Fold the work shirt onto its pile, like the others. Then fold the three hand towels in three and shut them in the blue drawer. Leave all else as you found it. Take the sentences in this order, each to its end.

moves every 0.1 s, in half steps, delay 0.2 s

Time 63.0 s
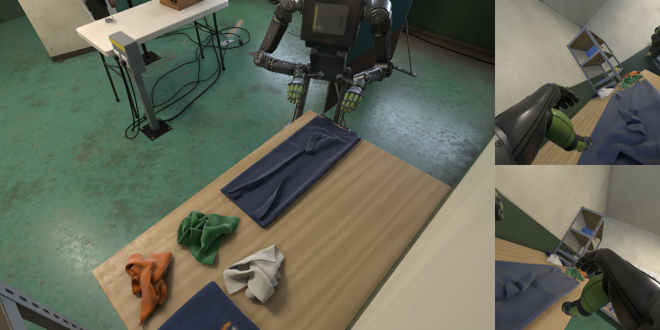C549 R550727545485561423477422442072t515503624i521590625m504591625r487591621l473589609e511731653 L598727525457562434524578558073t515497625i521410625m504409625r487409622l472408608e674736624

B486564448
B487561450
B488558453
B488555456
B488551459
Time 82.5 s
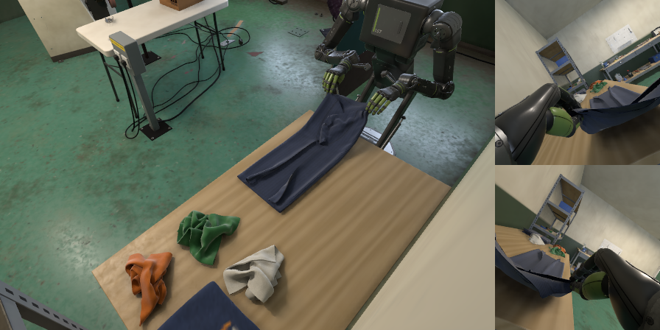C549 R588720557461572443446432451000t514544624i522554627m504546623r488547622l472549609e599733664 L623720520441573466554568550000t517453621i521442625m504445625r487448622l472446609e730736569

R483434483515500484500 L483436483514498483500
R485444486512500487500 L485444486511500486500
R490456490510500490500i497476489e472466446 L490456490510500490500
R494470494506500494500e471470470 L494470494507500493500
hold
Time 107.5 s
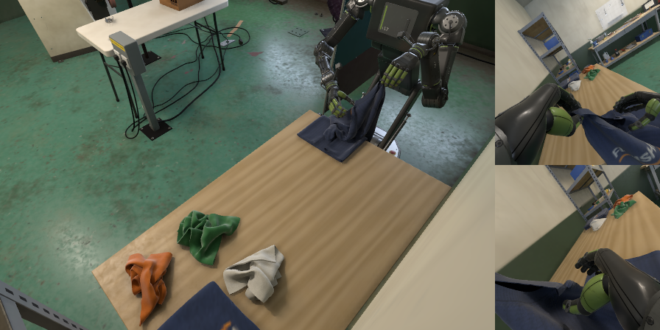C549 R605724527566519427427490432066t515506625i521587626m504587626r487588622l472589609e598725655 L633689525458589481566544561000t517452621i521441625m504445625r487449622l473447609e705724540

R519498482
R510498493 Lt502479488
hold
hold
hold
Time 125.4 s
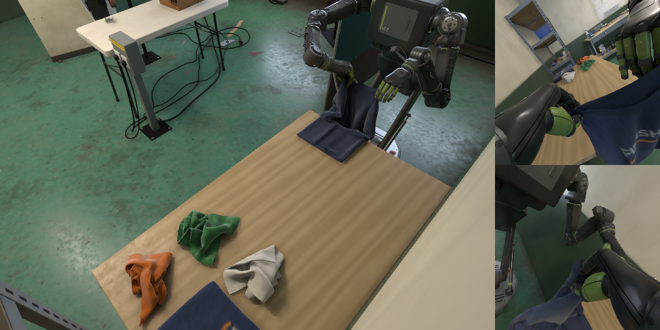C549 R602706553537593496592463490000t514540624i521551626m504547626r488547622l472588610e576669626 L631706522463592486568537563000t517452621i521441625m504445625r487449622l473447609e714730547

R490520499500518506500 L493518493503500497500
R490518499500518506500 L493518493503500497500
R491516497500518506500 L493514493503500497500
R491514497500516506500 L493514493
R493510499502512504500 L494510495501500499500
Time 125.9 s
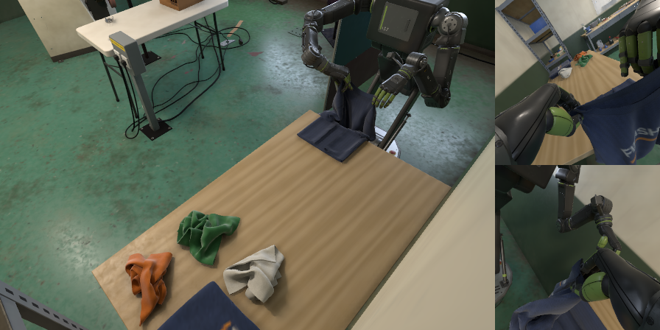C549 R599713551531595491591468474000t514540624i521551626m504547626r488547622l472588610e573671632 L628713520466594490570532564000t517452621i521441625m504445625r487449622l473447609e714731548

R494506500500510503500 L497506497
R500502500
hold
L501498501
R500498503
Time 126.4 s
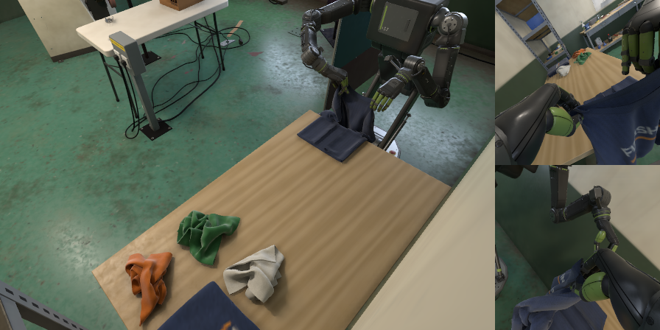C549 R597716550527596488588470464000t514540624i521551626m504547626r488547622l472588610e571672635 L627716519468594491570530565000t517452621i521441625m504445625r487449622l473447609e714731549

hold
hold
hold
R500498500
hold
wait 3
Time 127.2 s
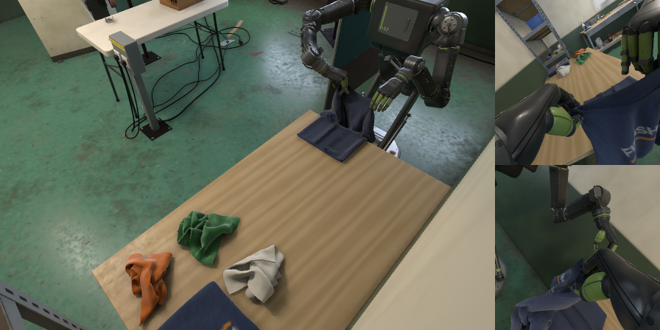C549 R597716550527596488589470464000t514540624i521551626m504547626r488547622l472588610e571672635 L627716519468594491570530565000t517452621i521441625m504445625r487449622l473447609e714731549

R502496504 L502498504
R504496507 L503498508 B502501500
R506498511 L506498511501500499500 B505502500
R508498515 L509498514 B508502500
R509500517 L509498517 B510503500
R512498522 L511498524 B511504500
R513498526e489494526 L513498526 B512505500
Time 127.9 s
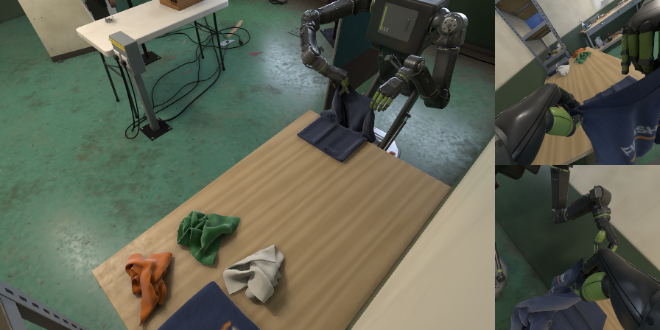C549 R597716550527596488589470464000t514540624i521551626m504547626r488547622l472588610e570672635 L627716519468594491570529565000t517452621i521441625m504445625r487449622l473447609e713731548

R516496529 L518498528 B514505499
R516496529 L518498528 B515505499
R515498528 L515498528 B514505500
R514498526 L514498526 B514504500
R514498526 L516498526 B513504500
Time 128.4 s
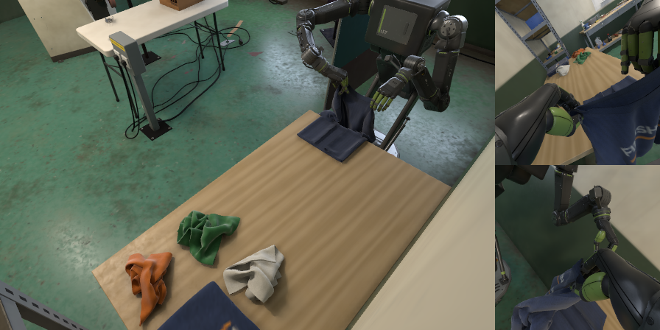C549 R597716551527596488588470464000t514540624i521551626m504547626r488547622l472588610e564672636 L627716519468594491570530565000t517452621i521441625m504445625r487449622l473447609e712733544

R513498524 L512498525 B512504500
R513498521 L511498521 B510504500
R512496517 L510498515 B508503500
R506496514 L507498513 B506502500
R505498510 L506496508 B504501500
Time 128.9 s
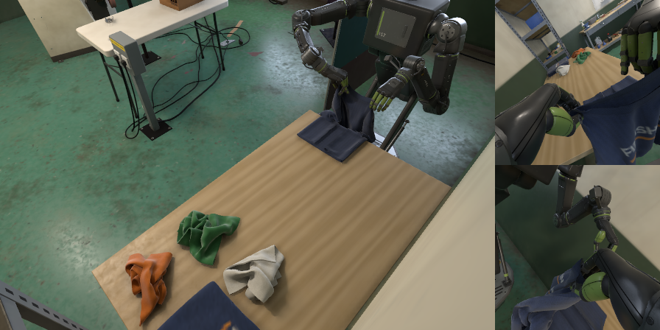C549 R597716550527595488588470464000t514540624i521551626m504547626r488547622l472588610e559672636 L627716519468594491570529565000t517452621i521441625m504445625r487449622l473447609e711734541

L503496506
hold
hold
hold
hold
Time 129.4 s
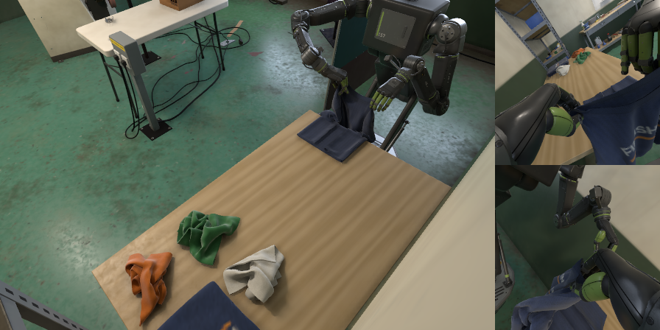C549 R597716551527595488588470464000t514540624i521551626m504547626r488547622l472588610e557672636 L627716519469595491570529565000t517452621i521441625m504445625r487449622l473447609e711734540

hold
Rt505531484i498480491m501491495r500501500
Rt503516492i499492496m500502498r499507501l499500500
Rt501493499i500513501m500516500r498519501l500494500
Rt500480501i500521500m499526500r499523501l502486500
Rt500476501i500520499m500524500r500517500l501491499
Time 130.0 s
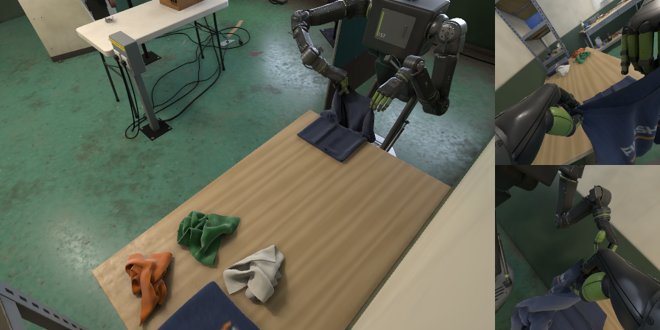C549 R597716550527595488588470464000t515540624i521552626m504548626r487549622l472588610e557672636 L627716519469595491570529565000t517452621i521441625m504445625r487449622l473447609e710734540

Rt500482501i500514499m500514500r501507499l500497499
Rt500493500i500505499m500504500r501504499
Rt500499500r501505499
Rt500501500
Rl500499500
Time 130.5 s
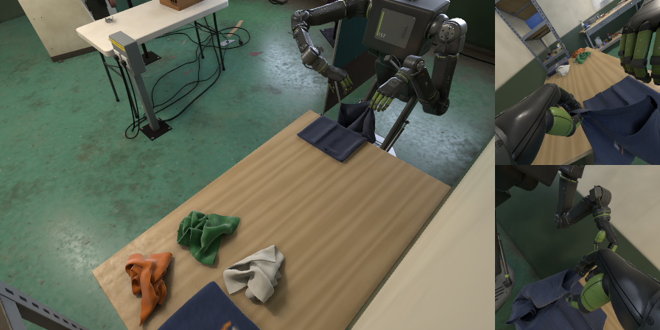C549 R597716551527595488588470464041t515518624i521574625m504575625r487571622l472577609e557672636 L627716519469595491570529565000t517452621i521441625m504445625r487449622l473447609e710734540

hold
hold
hold
hold
hold
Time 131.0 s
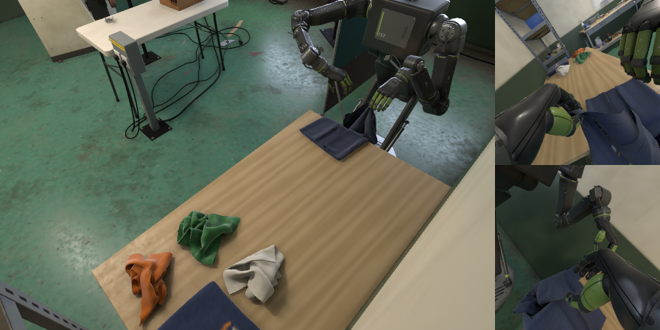C549 R597716551527595488588470464040t515519624i521574625m504575625r488575622l472577609e557672636 L627716519469595491570529565000t517452621i521441625m504445625r487449622l473447609e711734540

hold
hold
hold
hold
hold
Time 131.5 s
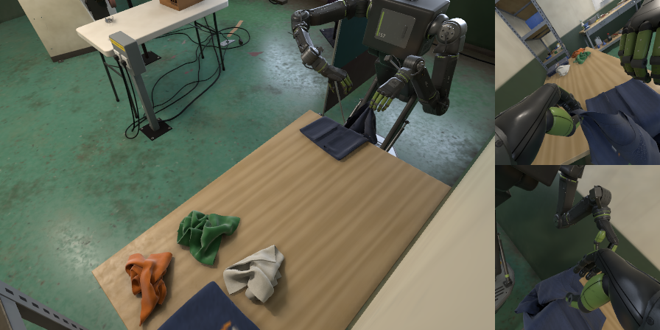C549 R597716551527595488588470464040t515519624i521574625m504575625r488575622l472577609e557672636 L627716519469595491570529565000t517452621i521441625m504445625r487449622l473447609e710734540

R503498500
hold
hold
hold
hold
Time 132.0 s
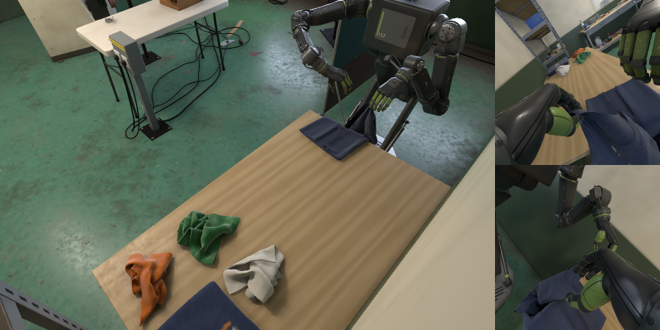C549 R597716550527595488588470464040t515519624i521574625m504575625r488575622l472577609e557672636 L627716519469595491570529565000t517452621i521441625m504445625r487449622l473447609e710734540

hold
hold
hold
R496482502500506500500
R489466503500512500500
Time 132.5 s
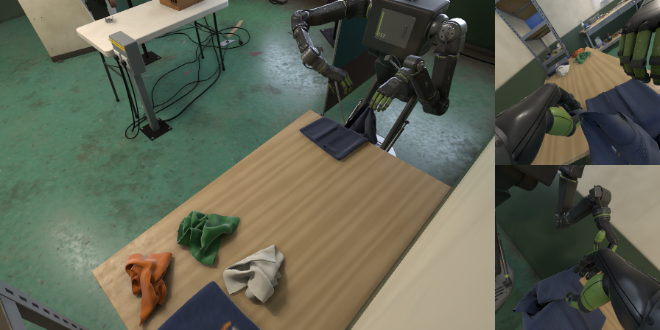C549 R597716550527595488588470464040t515519624i521574625m504575625r488575622l472577609e557672636 L627716519469595491570529565000t517452621i521441625m504445625r487449622l473447609e710734540

R480452506500520500500
R476450505500524500500
R470460505501528501500
R466478504501530501500e494478538
R465492502501532501500 Le500500500
